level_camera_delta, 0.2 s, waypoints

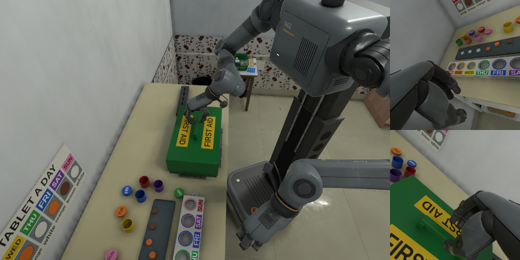R -7 658 680, -2 100 0, -100 -2 5, 30, tips 17 23 123, 26 71 124, 6 70 125, -13 41 60. L 143 639 204, 0 100 0, 80 0 60, 29, tips 17 -24 124, 26 -70 125, 6 -69 125, -13 -40 66. Base. Camera 833, -2 73 69, 100 2 0

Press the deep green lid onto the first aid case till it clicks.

R510455539500500500529t500485500i501514500m500515500r500499505 L500500500500500500499t500501500i500500500r500500500 B500500500
